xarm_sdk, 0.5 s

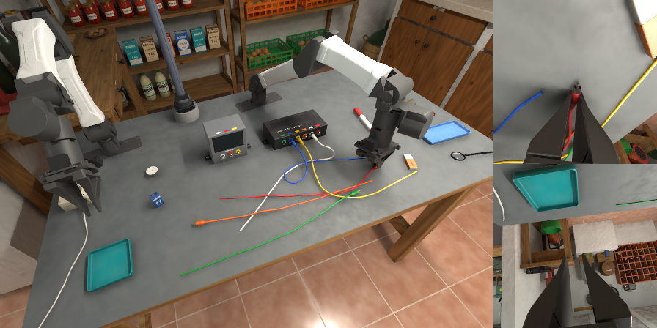R 450 -312 154, 76 -2 -64, 0 100 -3, 19. L 569 448 14, 17 -12 -98, 98 16 15, 10. Camera 872 -115 599, -63 26 -73, 44 90 -6
right.set_servo_cartesian([449.6, -312.0, 153.6, -177.4, 49.8, -177.9])
right.set_gripper_position(219)
left.set_servo_cartesian([569.4, 448.1, 13.9, 171.3, 8.2, 98.0])
left.set_gripper_position(109)

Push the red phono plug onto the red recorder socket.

right.set_servo_cartesian([449.6, -312.0, 153.6, -177.4, 49.7, -177.9])
left.set_servo_cartesian([562.4, 444.9, 52.6, 161.5, 10.0, 107.7])
left.set_gripper_position(0)
